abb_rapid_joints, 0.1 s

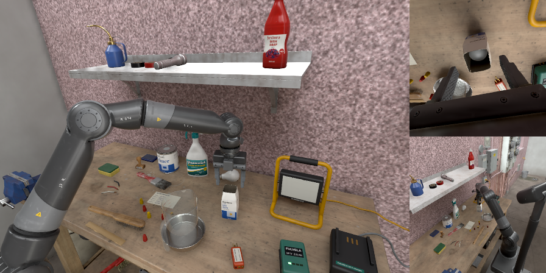R joints 10 35 -38 78 21 74 -61, 580 -353 148, -1 0 -100, 23 -97 0, 78. Camera -45 -604 635, 80 44 -41, 46 -89 -5
MoveAbsJ [9.6,34.8,-37.7,78.4,21.0,74.1,-61.4], vmax, fine, tool0;
g_MoveTo 78.3;

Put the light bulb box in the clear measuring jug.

! wait
